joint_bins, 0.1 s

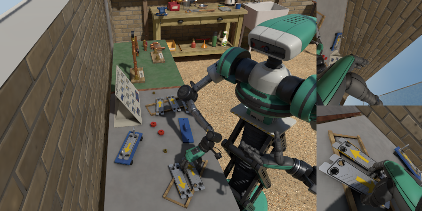R joints 43 33 -81 109 9 -92 100, 402 -81 26, 2 -1 -100, 91 -41 2, 51, tips 15 14 125, 24 80 125, 7 80 125, -10 41 57, -21 41 52. L joints -9 32 20 124 130 -55 92, 394 210 448, 8 -64 77, -62 57 54, 96, tips 15 12 123, 21 -106 124, 4 -106 125, -13 -107 122, -28 -104 102. Torso joints 383. Base. Camera 1022 481 1028, -48 -66 -58, -80 60 -2

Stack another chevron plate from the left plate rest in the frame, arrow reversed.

129 128 129 130 129 126 127 97 128 128 128 128 128 128 127 129 129 128 128 128 128 129 127 128 128 128 128 128 128 128 255 128 128 128 128 128 128 128 128 128 128 128 128 128 128 128 128 128 128 128
